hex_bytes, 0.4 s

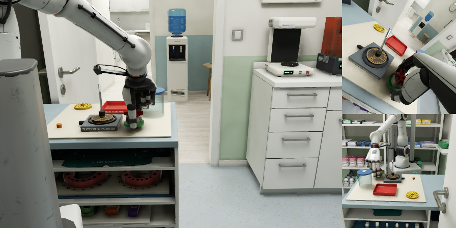R -135 357 981, -1 100 -1, -4 1 100, 64, tips 22 23 177, 34 109 178, 9 108 178, -14 60 80, -31 59 72. Base. Camera 397, 0 32 95, 100 1 0

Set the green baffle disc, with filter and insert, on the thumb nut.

7FE8078328008008008557F573B81880987480B80086C8158057F2807800800800800800800
